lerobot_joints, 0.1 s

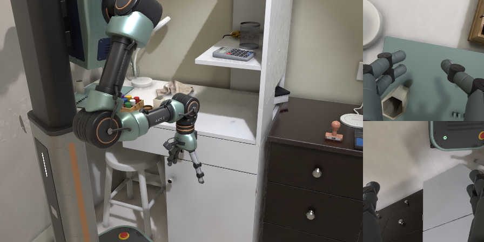R joints -40 9 128 7 -88 -85, 204 -259 763, 0 0 -100, 0 100 0, 126, tips 0 -75 146, 12 74 147, -12 74 147. L joints -17 69 79 100 -60 15, 413 539 852, 28 -35 -89, -79 -61 -1, 51, tips 0 35 146, 12 -33 146, -12 -33 147. Torso joints 749. Base. Camera -497 -1093 1462, 57 70 -43, 77 -64 -2
{"right_j1.pos": -39.9, "right_j2.pos": 8.7, "right_j3.pos": 128.4, "right_j4.pos": 6.7, "right_j5.pos": -88.2, "right_j6.pos": -84.6, "right_grip.pos": 100, "right_thumb_x.pos": 0.0, "right_thumb_y.pos": -74.9, "right_thumb_z.pos": 145.6, "right_index_x.pos": 11.5, "right_index_y.pos": 73.6, "right_index_z.pos": 146.7, "right_middle_x.pos": -11.5, "right_middle_y.pos": 73.6, "right_middle_z.pos": 146.7, "left_j1.pos": -16.7, "left_j2.pos": 69.0, "left_j3.pos": 79.0, "left_j4.pos": 100.0, "left_j5.pos": -59.7, "left_j6.pos": 14.6, "left_grip.pos": 40, "left_thumb_x.pos": 0.0, "left_thumb_y.pos": 34.6, "left_thumb_z.pos": 145.5, "left_index_x.pos": 11.5, "left_index_y.pos": -33.2, "left_index_z.pos": 146.4, "left_middle_x.pos": -11.5, "left_middle_y.pos": -33.3, "left_middle_z.pos": 146.9, "t1.pos": 749.4, "forward.pos": 0.0, "left.pos": 0.0, "turn_left.pos": 0.0}

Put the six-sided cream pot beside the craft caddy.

{"right_j1.pos": -39.9, "right_j2.pos": 8.7, "right_j3.pos": 128.4, "right_j4.pos": 6.7, "right_j5.pos": -88.2, "right_j6.pos": -84.6, "right_grip.pos": 100, "right_thumb_x.pos": 0.0, "right_thumb_y.pos": -74.9, "right_thumb_z.pos": 145.6, "right_index_x.pos": 11.5, "right_index_y.pos": 73.6, "right_index_z.pos": 146.8, "right_middle_x.pos": -11.5, "right_middle_y.pos": 73.6, "right_middle_z.pos": 146.8, "left_j1.pos": -11.1, "left_j2.pos": 68.1, "left_j3.pos": 68.4, "left_j4.pos": 99.6, "left_j5.pos": -64.9, "left_j6.pos": 9.6, "left_grip.pos": 41, "left_thumb_x.pos": 0.0, "left_thumb_y.pos": 35.1, "left_thumb_z.pos": 145.6, "left_index_x.pos": 11.5, "left_index_y.pos": -33.1, "left_index_z.pos": 146.4, "left_middle_x.pos": -11.5, "left_middle_y.pos": -33.6, "left_middle_z.pos": 147.0, "t1.pos": 749.4, "forward.pos": -0.1, "left.pos": -0.1, "turn_left.pos": 0.0}
